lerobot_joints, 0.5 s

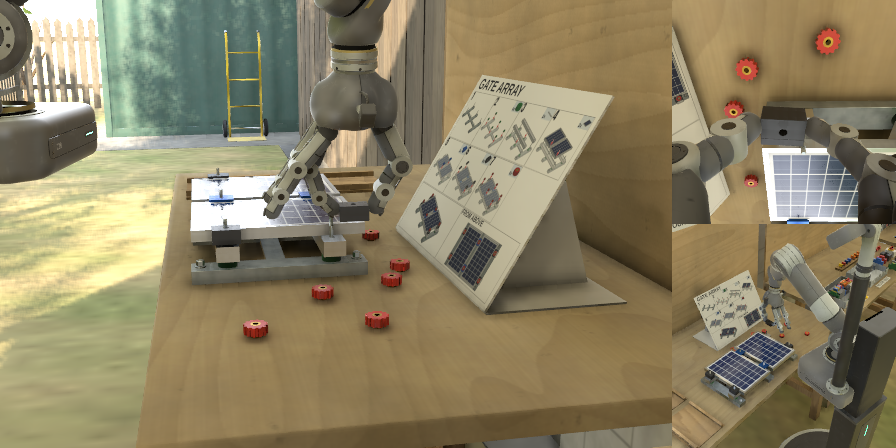R joints -33 40 -52 110 29 65 111, 562 -39 119, -1 12 -99, -99 -12 -1, 37, tips 0 -32 176, 30 110 168, 0 28 178, -30 111 168. Torso joints 803. Base. Camera 555 -1069 348, -2 97 -25, 100 1 -1
{"j1.pos": -33.0, "j2.pos": 40.1, "j3.pos": -52.4, "j4.pos": 110.0, "j5.pos": 29.3, "j6.pos": 65.3, "j7.pos": 111.2, "grip.pos": 24, "thumb_x.pos": 0.0, "thumb_y.pos": -31.7, "thumb_z.pos": 175.5, "index_x.pos": 30.3, "index_y.pos": 110.4, "index_z.pos": 168.0, "middle_x.pos": 0.0, "middle_y.pos": 28.3, "middle_z.pos": 177.9, "ring_x.pos": -30.3, "ring_y.pos": 110.6, "ring_z.pos": 168.4, "t1.pos": 803.2, "forward.pos": 0.0, "left.pos": 0.0, "turn_left.pos": 0.0}

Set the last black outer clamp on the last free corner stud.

{"j1.pos": -41.3, "j2.pos": 34.8, "j3.pos": -54.6, "j4.pos": 115.4, "j5.pos": 26.4, "j6.pos": 63.8, "j7.pos": 114.0, "grip.pos": 14, "thumb_x.pos": 0.0, "thumb_y.pos": -29.0, "thumb_z.pos": 174.9, "index_x.pos": 30.3, "index_y.pos": 110.3, "index_z.pos": 168.1, "middle_x.pos": 0.0, "middle_y.pos": 24.0, "middle_z.pos": 176.8, "ring_x.pos": -30.3, "ring_y.pos": 116.3, "ring_z.pos": 163.6, "t1.pos": 803.1, "forward.pos": 0.1, "left.pos": 0.0, "turn_left.pos": 0.0}
